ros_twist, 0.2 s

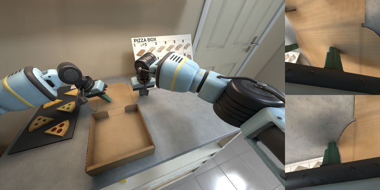R 663 32 15, 29 11 -95, -36 93 0, 0. L 600 201 17, 28 -42 -86, 15 91 -39, 0. Base. Head 3 39. Camera 223 3 361, 78 4 -63, 5 -100 0

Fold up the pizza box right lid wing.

right_twist: {linear: {x: -0.010, y: 0.025, z: 0.005}, angular: {x: 0.00, y: 0.00, z: 0.00}}
right_gripper: {position: 0.000}
left_twist: {linear: {x: 0.000, y: 0.000, z: 0.000}, angular: {x: 0.00, y: 0.00, z: 0.00}}
left_gripper: {position: 0.000}
cmd_vel: {linear: {x: 0.000, y: 0.000}, angular: {z: 0.00}}
head: {pan: 0.00, tilt: 0.00}
